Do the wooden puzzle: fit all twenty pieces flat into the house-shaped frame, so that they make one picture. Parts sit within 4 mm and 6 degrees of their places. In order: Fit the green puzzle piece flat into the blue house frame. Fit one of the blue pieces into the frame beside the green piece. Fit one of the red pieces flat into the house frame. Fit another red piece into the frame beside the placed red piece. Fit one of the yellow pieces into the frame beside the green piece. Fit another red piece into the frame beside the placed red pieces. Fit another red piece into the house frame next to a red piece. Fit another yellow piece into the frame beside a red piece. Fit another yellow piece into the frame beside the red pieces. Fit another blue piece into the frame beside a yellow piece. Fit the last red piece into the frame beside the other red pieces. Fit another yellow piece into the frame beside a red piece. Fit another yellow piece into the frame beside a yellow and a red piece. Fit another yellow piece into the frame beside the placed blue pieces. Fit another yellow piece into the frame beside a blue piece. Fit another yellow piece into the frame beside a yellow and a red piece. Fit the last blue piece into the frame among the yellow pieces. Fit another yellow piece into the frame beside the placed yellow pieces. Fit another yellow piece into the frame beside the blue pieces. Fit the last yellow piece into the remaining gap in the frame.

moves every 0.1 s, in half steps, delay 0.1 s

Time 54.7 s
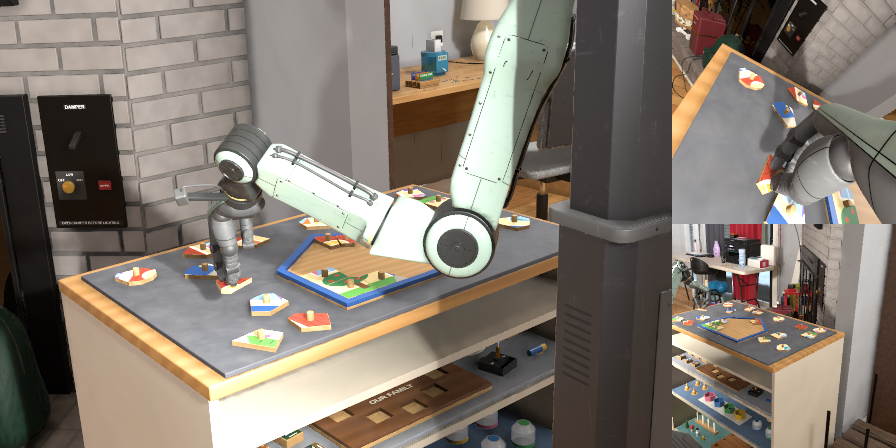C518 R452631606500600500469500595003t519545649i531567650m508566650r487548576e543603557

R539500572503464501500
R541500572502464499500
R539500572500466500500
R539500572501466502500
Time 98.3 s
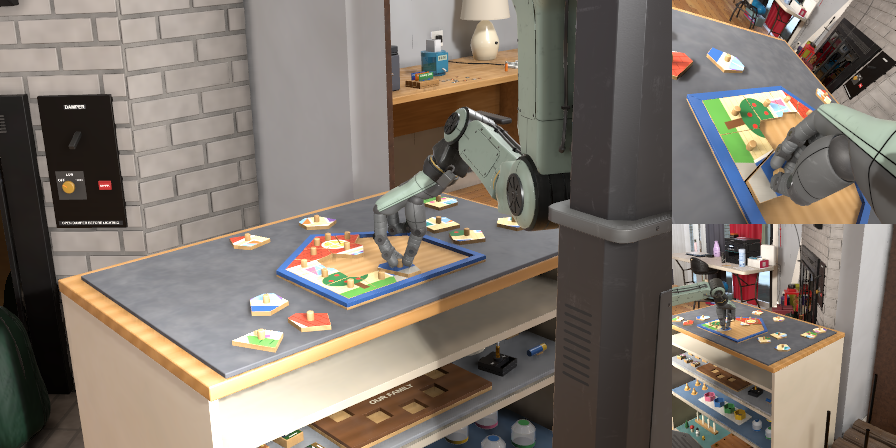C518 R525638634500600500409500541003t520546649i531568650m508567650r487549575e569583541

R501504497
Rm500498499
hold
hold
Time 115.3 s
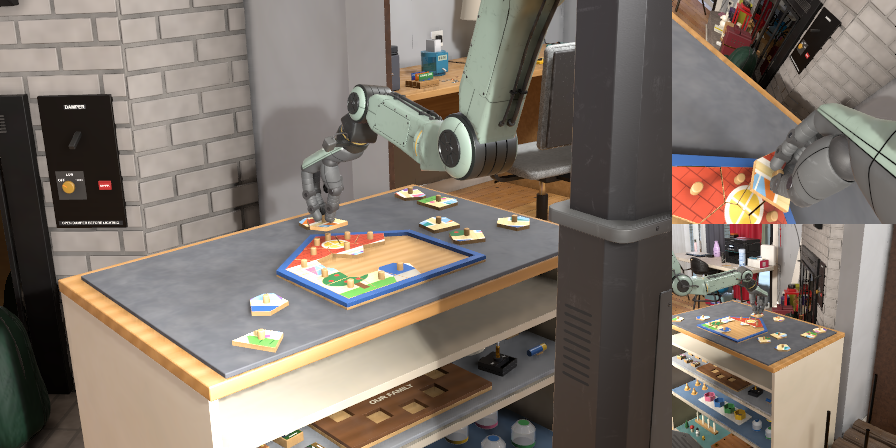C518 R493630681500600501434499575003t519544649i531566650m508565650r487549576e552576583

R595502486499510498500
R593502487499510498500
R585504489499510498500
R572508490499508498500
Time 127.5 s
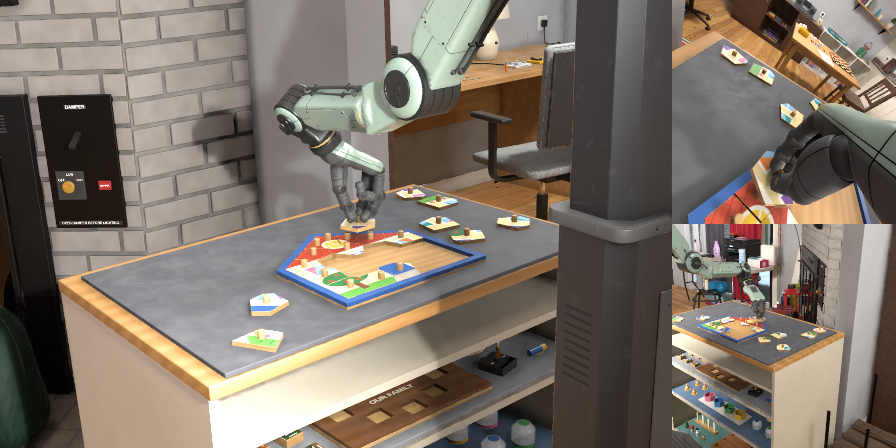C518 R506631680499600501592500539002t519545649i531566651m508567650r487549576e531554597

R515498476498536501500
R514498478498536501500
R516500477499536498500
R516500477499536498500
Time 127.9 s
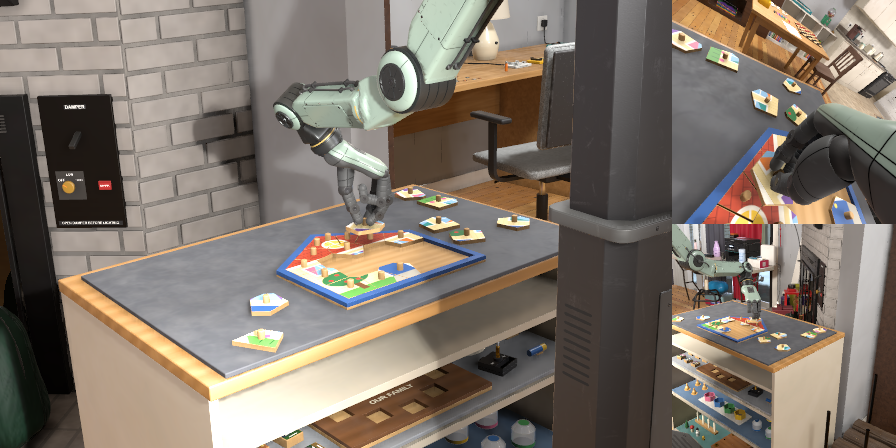C518 R509631675499600501599501512002t519545649i531566651m508567650r487549576e530551600

R514500476498536501500
R513500479498536501500
R514500478498536501500
R516500477498534501500
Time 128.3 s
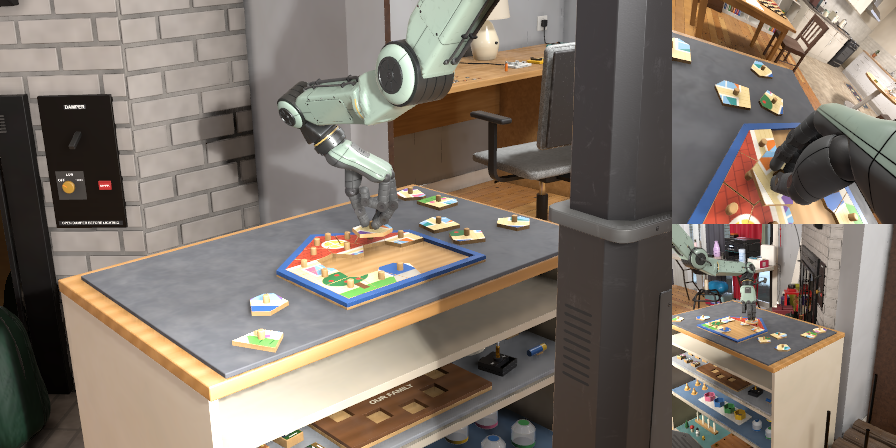C518 R513631670500600501599501484002t519545649i531566651m508567650r487549576e530550603

R514502478500532500500
R512506482500528500500
R508512488498520501500
R505518491498514501500
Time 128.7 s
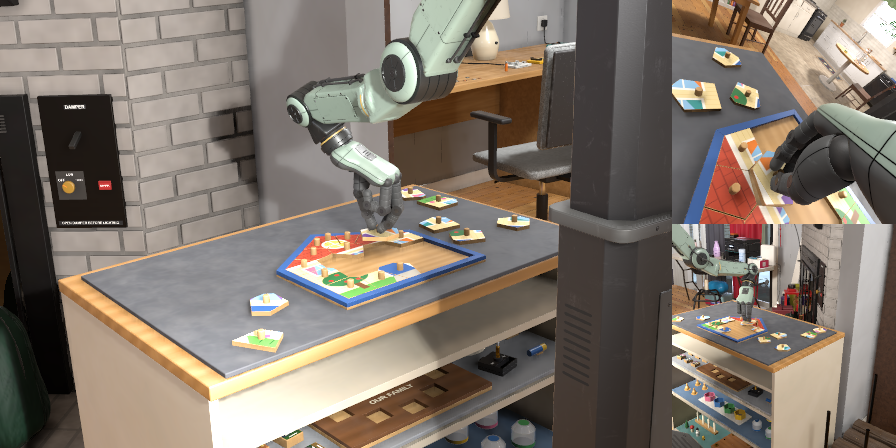C518 R516632665499600501592501460002t519545649i531566651m508567650r487549576e531549604

R502522495499508498500
R502520499
R500510500500500500500
R499502498
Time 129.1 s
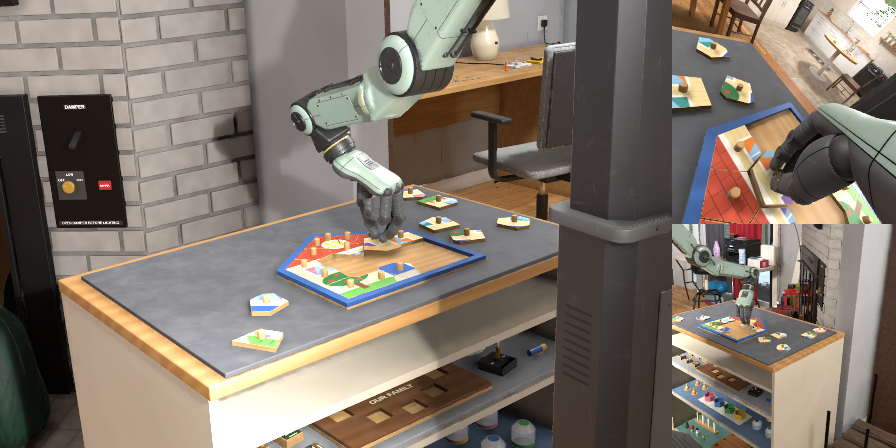C518 R517636664500600500589500454002t519545649i531566651m508567650r487549576e530547607

hold
R500500500
hold
R500500500500498500500
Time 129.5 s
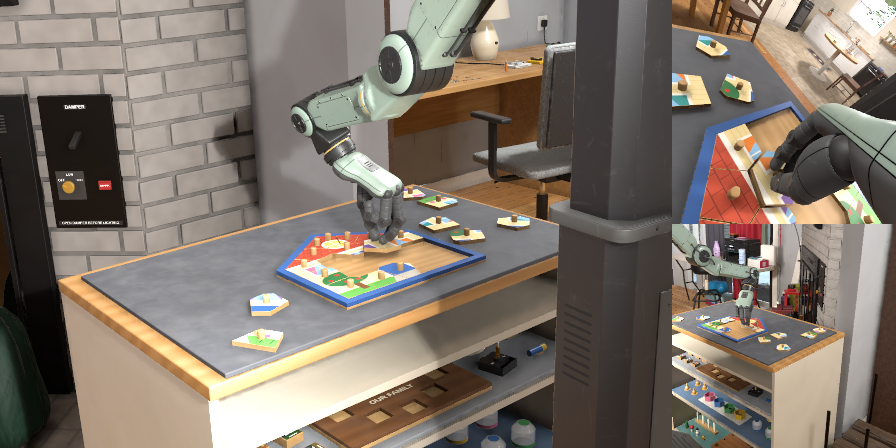C518 R517636664500600500589500454002t519545649i531566651m508567650r487549576e530547607

R500502500498496501500
R500504500
R500508500
R498508501
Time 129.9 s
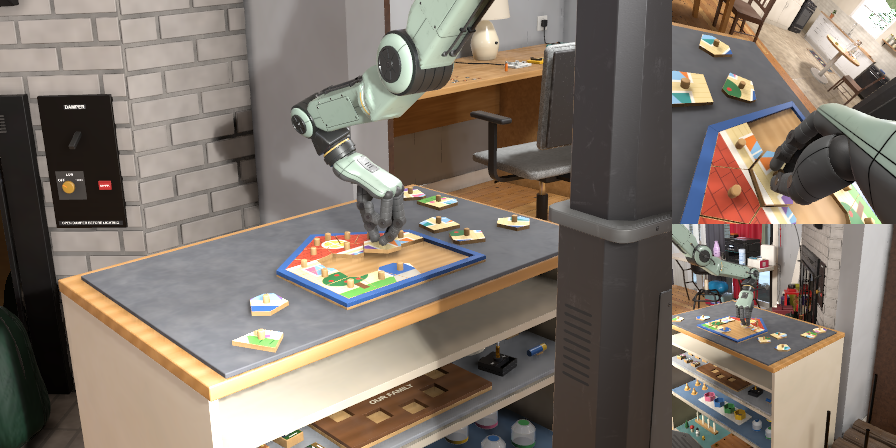C518 R517637664500600500589500455002t519545649i531566651m508567650r487549576e530547608

R497506503
R497506503
hold
hold
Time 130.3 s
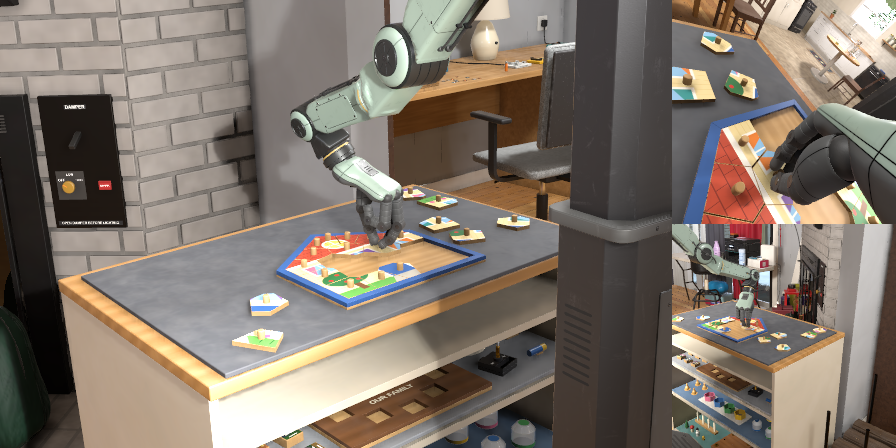C518 R516639664500600499589500455002t519545649i531566651m508567650r487549576e529544610

R500500500
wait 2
Rt500502499i500498499
Rt500501500i500499500m500499500
Rt500499500i500501500m500501500
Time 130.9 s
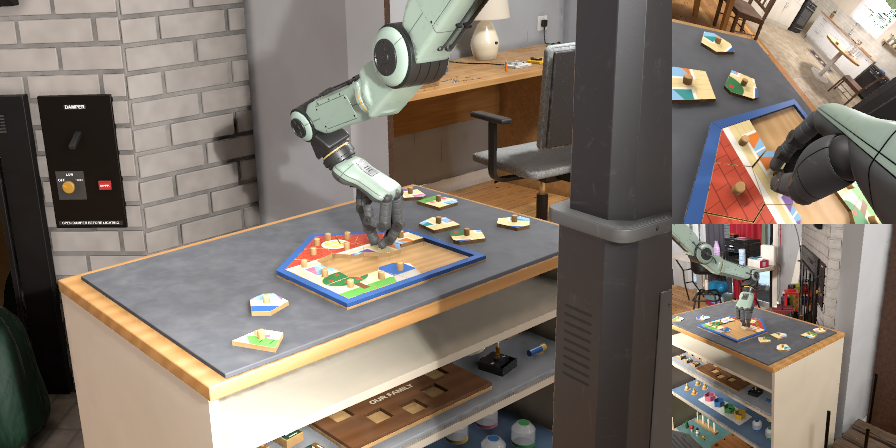C518 R516639664500600499589500455002t519545649i531566651m508567650r487549576e529544610

hold
Rt500499500i500501500m500501500
Rt500499500i500501500m500502500
Rt500497500i500504500m500504500
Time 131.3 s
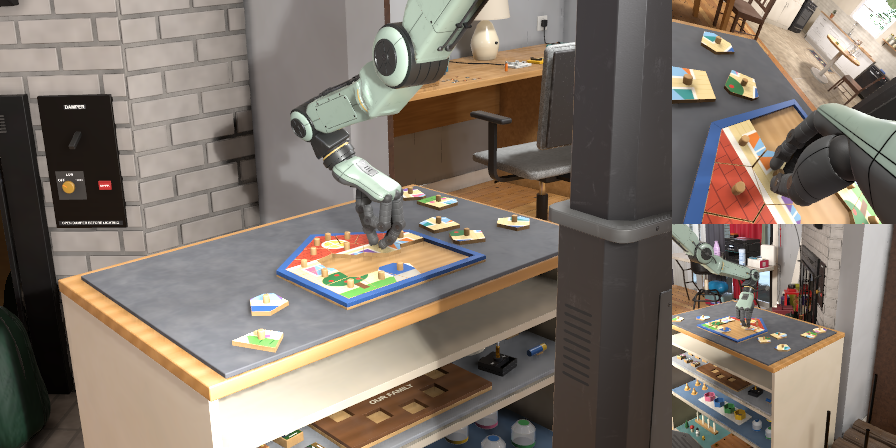C518 R516639665500600500589500455005t519544649i531567651m508568650r487549576e529544610

Rt500494500i500511501m500507500r500500501
Rt500496500i499506500m500505500r500499503
Ri500502499m500502500
Rr500499502
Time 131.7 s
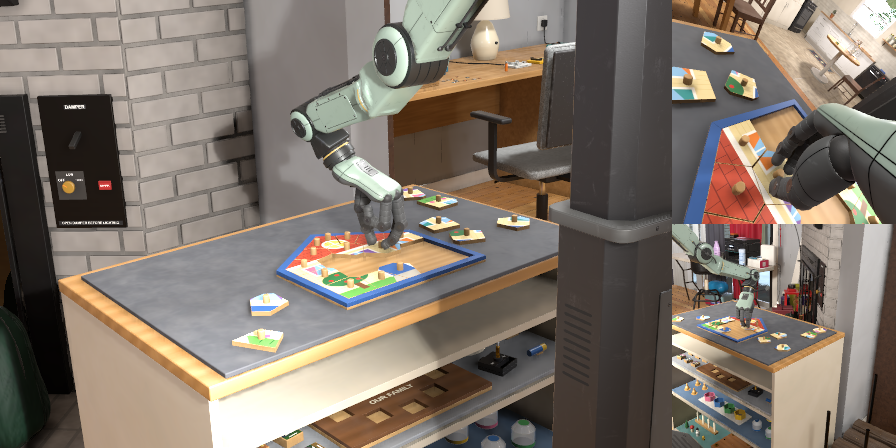C518 R516639665500600500589500455017t519539649i531576651m508574650r487549577e529544610

Ri500499499m500499499r500500501
R500498500i500499500r500500501
R500494500
R500488500
R500478500
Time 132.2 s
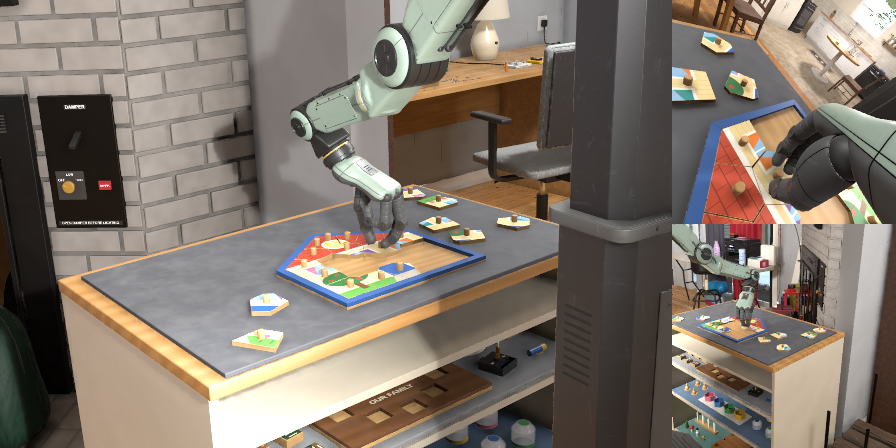C518 R516638665500600500589500455015t519539649i531573650m508573649r487548579e529545609

R503472501t501499500i500501500m500501501
R517476503500498500500i500502500m500502501
R531480510500494500500m500502500
R551486517500490500500
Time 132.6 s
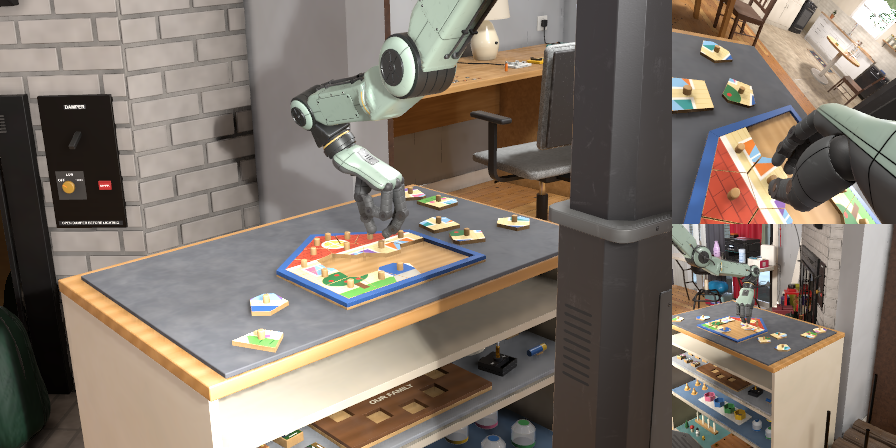C518 R517633665499600500590500456017t520538649i531574650m508574650r487548579e532548606

R568492525502488499500t500499500
R583498529502486499500
R588500531500486500500
R591506532499486498500
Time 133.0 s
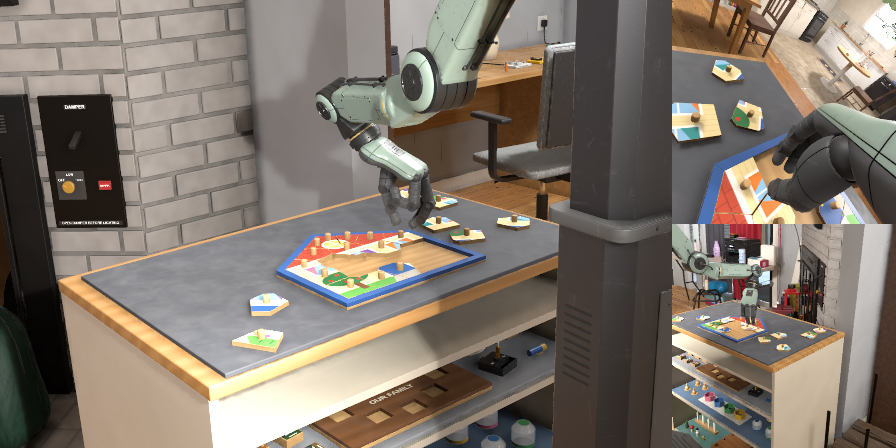C518 R532631670499600500593501464019t520537649i531575650m508575650r487548579e540554603

R589514533501484497500
R583516529502484499500
R573512527502488499500
R555512519502492499500
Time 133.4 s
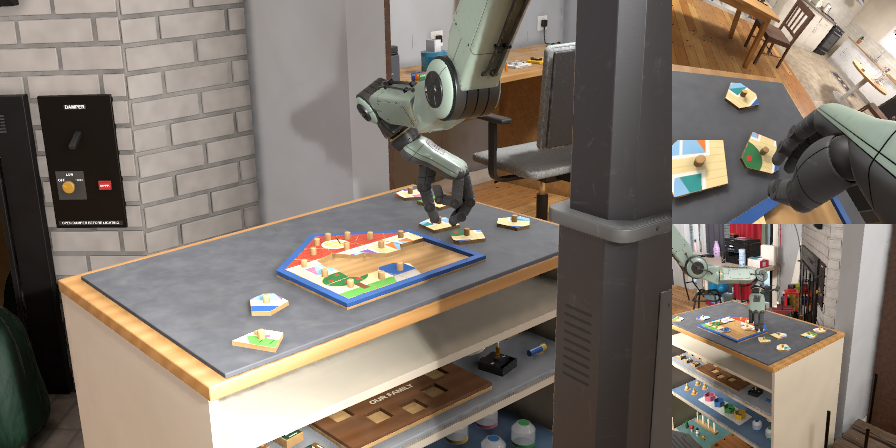C518 R551633677499600499597501475019t520537649i531575650m508575650r487548579e549557602

R535516511502494499500
R516510506
hold
R500500500
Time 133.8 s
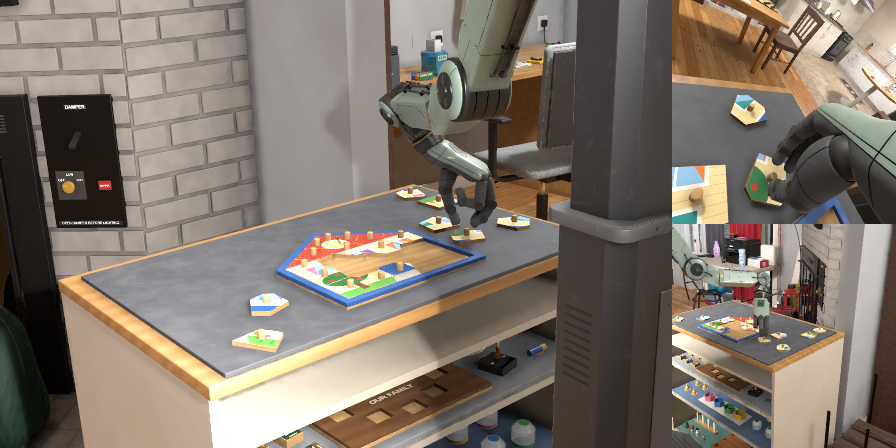C518 R560636680499600500598501480019t520537649i531575650m508575650r487548579e552557602

hold
R500502500
R500510500
R500520500499498498500t500503500i500497500m500498500
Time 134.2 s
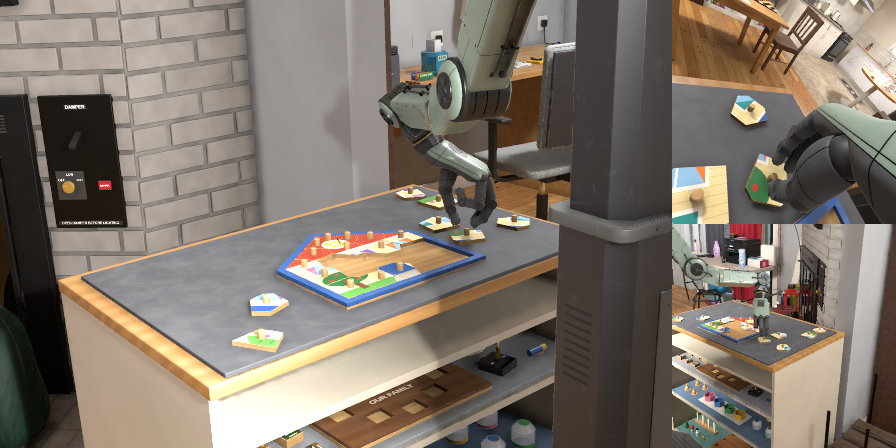C518 R560636681499600500598501480019t520537649i531575650m508575650r487548579e552557602

R500522500t500507500i500494500m500495500
R498518501i500494500
R498510501t500506500i500494500m500495500
Rt500506500i500494500m500495500
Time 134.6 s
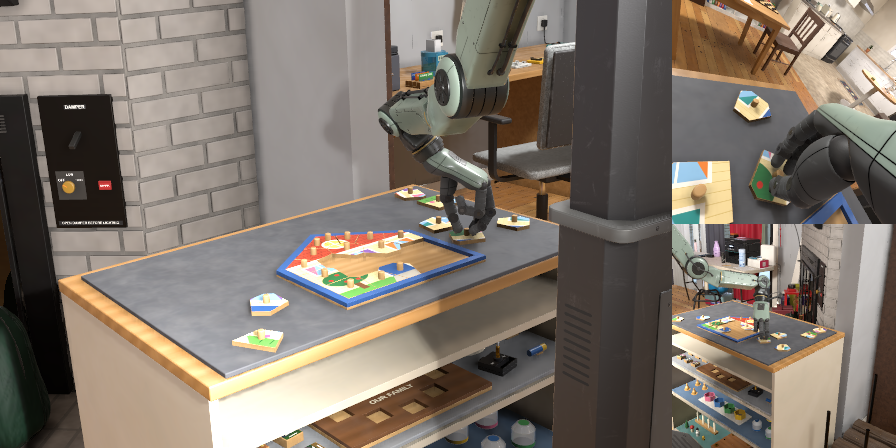C518 R560640681500600500598500480009t520542649i531570650m508571650r487548579e552556604

Rt500506500i500494500m500495500
Rt500503499i499498499m500499500
Rt500504498i499498499m500499499r500500499
Ri499499499r500500498
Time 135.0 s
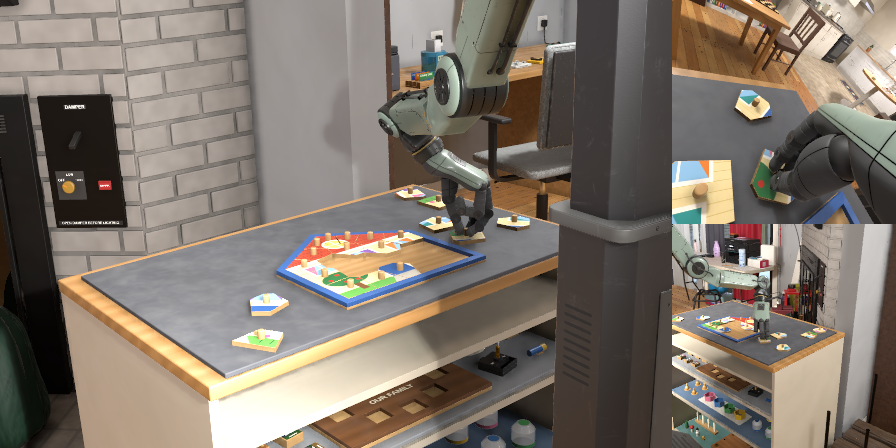C518 R560640681500600500598500480002t520545650i531565651m508568651r487548579e552556604

R500498500r500500497
R500492500t500503499r500501497
R500482500
R499476498
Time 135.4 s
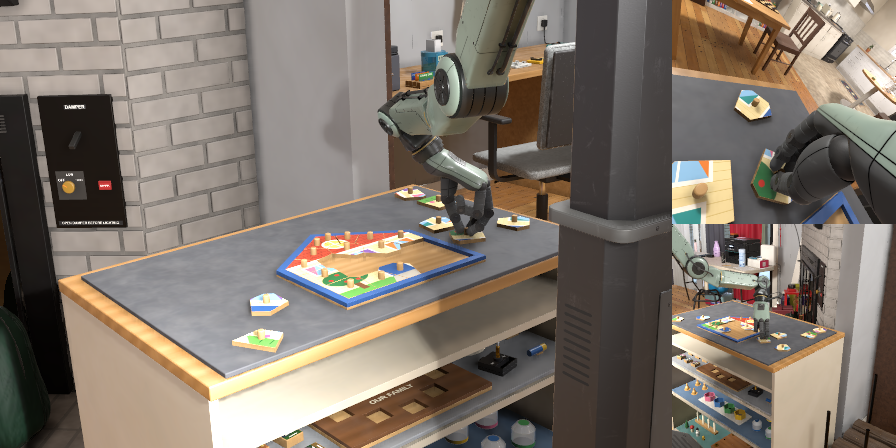C518 R560640681500600500598500480002t520546649i531566650m508569650r487549577e552556604

R496472495500494500500
R490472491500488500500
R480476485500480500500
R474480481500472500500
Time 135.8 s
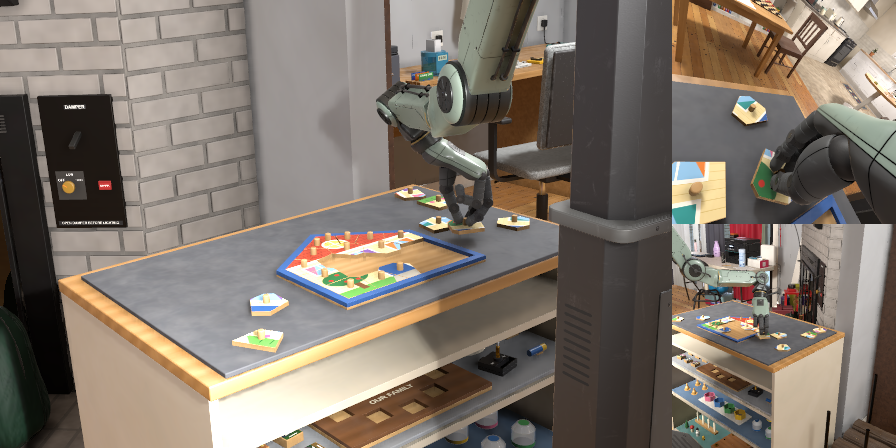C518 R559634680500600500599500485003t519545649i531566650m508568650r487549576e552559599

R472488477500468500500
R469494474500464500500
R467498475500464500500
R467500475500464500500
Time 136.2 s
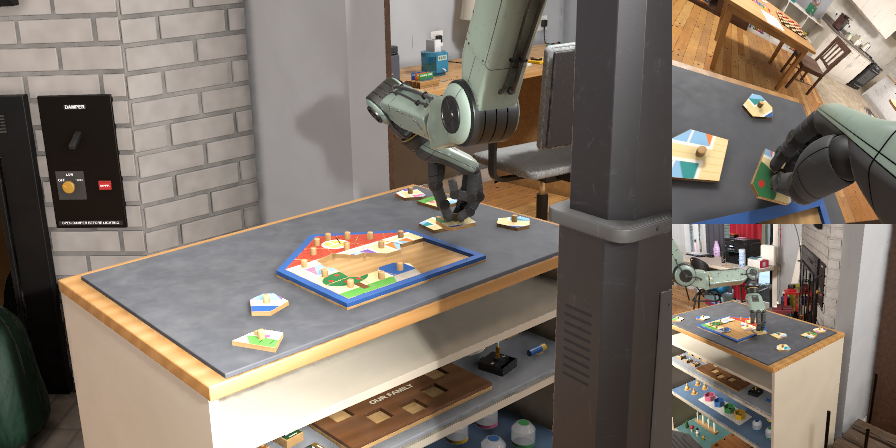C518 R552631675500600500600500509003t519545649i531566650m508568650r487549576e553565588

R467500475500464500500
R469500474500464500500
R467500475501464502500
R467500475501464502500
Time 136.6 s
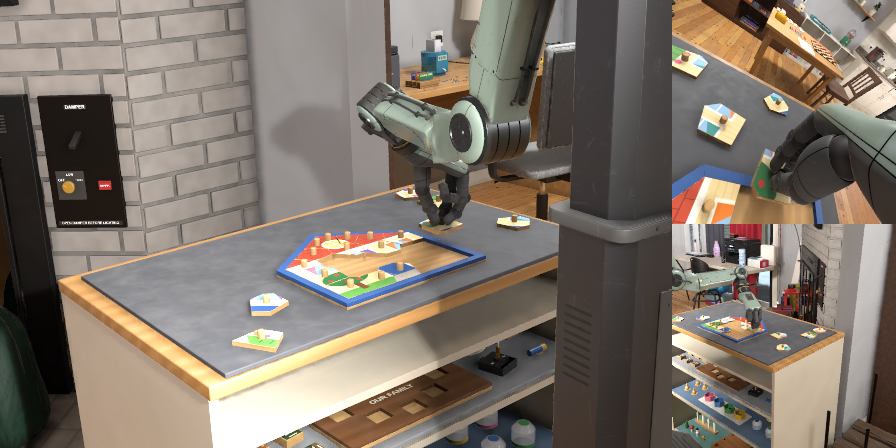C518 R545631669500600500593500536003t519545649i531566650m508568650r487549576e555569576

R469500474500462500500
R468500473500462500500
R466500473500464500500
R467502475501464502500
